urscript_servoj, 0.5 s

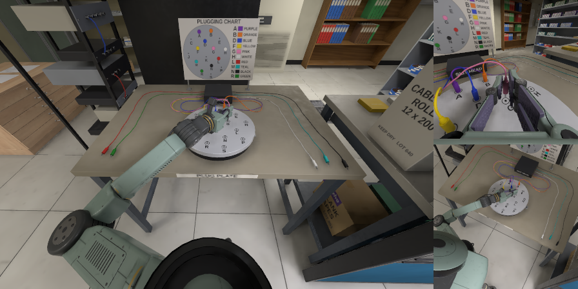R joints -67 70 81 126 131 34 -29, 797 -124 929, 75 -63 -21, -64 -77 1, 11. Torso joints 572. Base. Camera 237 -10 1304, 70 -9 -71, -12 -99 0
servoj([-1.1608, 1.2263, 1.4206, 2.2019, 2.2794, 0.5939, -0.4996])
rq_move(232)
set_torso([0.572])
set_base([0.000, 0.000, 0.0000])

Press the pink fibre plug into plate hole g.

servoj([-1.1709, 1.1983, 1.4431, 2.1983, 2.2879, 0.5802, -0.4902])
rq_move(255)
